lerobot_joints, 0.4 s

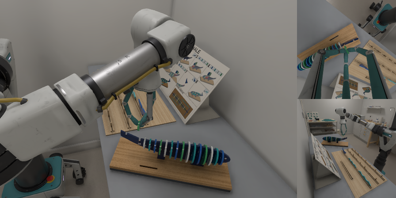R joints 133 65 -107 88 -73 107 110, 521 -367 1021, -5 4 -100, -6 100 5, 1, tips 0 -7 198, 8 4 199, -5 1 198. Torso joints 226. Base. Camera 386 -779 1429, 29 76 -59, 95 -32 5
{"j1.pos": 133.3, "j2.pos": 64.8, "j3.pos": -106.6, "j4.pos": 87.7, "j5.pos": -73.1, "j6.pos": 106.9, "j7.pos": 110.3, "grip.pos": 1, "thumb_x.pos": 0.0, "thumb_y.pos": -7.0, "thumb_z.pos": 197.8, "index_x.pos": 8.2, "index_y.pos": 4.4, "index_z.pos": 199.4, "middle_x.pos": -4.7, "middle_y.pos": 0.5, "middle_z.pos": 197.9, "t1.pos": 226.0, "forward.pos": 0.0, "left.pos": 0.0, "turn_left.pos": 0.0}

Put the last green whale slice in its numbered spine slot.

{"j1.pos": 132.5, "j2.pos": 66.2, "j3.pos": -106.9, "j4.pos": 88.0, "j5.pos": -74.6, "j6.pos": 106.2, "j7.pos": 108.8, "grip.pos": 1, "thumb_x.pos": 0.0, "thumb_y.pos": 2.3, "thumb_z.pos": 194.6, "index_x.pos": -8.0, "index_y.pos": -6.3, "index_z.pos": 191.4, "middle_x.pos": 9.2, "middle_y.pos": -3.6, "middle_z.pos": 192.0, "t1.pos": 226.0, "forward.pos": -0.2, "left.pos": 0.2, "turn_left.pos": 0.0}
